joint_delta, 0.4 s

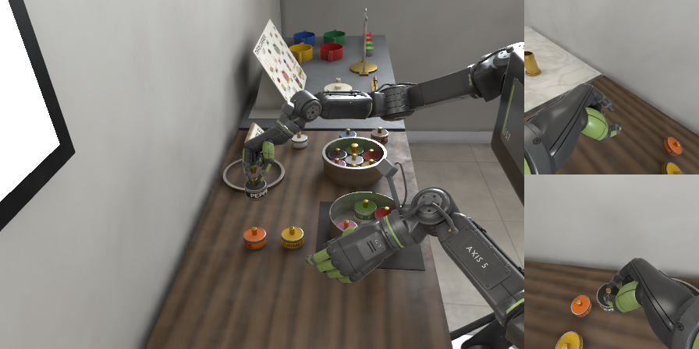R joints 58 27 -49 78 50 -55 59, 661 -83 135, 10 60 -80, 99 -16 0, 1, tips 15 35 124, 16 58 125, 6 44 63, -10 42 56, -22 41 51. L joints 41 65 -49 136 18 -78 134, 491 240 186, 61 -46 -64, -61 -79 -1, 13, tips 15 -27 124, 15 -66 125, 7 -44 74, -10 -40 66, -21 -39 60. Torso joints 463. Base. Camera 466 875 778, 15 -83 -54, -99 -13 -7

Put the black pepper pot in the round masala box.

R475571502575693497302499t501512496i502488496m500501499r499501499l500501499 L501499500500501499499501t500500500i500500500m500500500l500500500 B500500500
